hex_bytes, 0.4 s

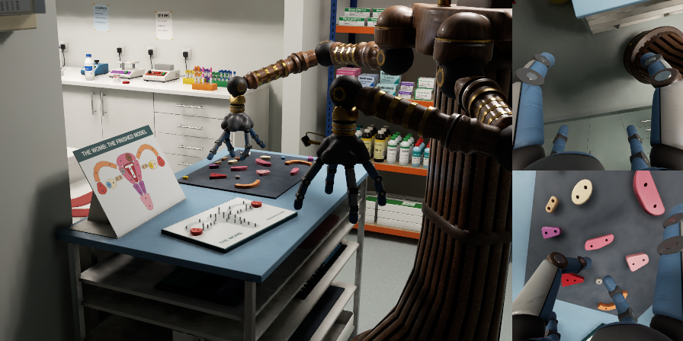R -70 687 2524, 1 100 0, 68 -1 -73, 37, tips 0 -28 179, 143 0 160, 0 28 179, -146 0 158. L 220 540 1536, 0 100 0, -16 0 99, 195, tips 0 110 179, 110 0 179, 0 -110 179, -110 0 179. Base. Camera 774, 0 29 96, 100 -1 0

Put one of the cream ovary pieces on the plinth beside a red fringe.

AEB3808648017F18A4CEF8008008008008008008008008008008008008008057FE800800800000800800800800800800800800800800800800800800800
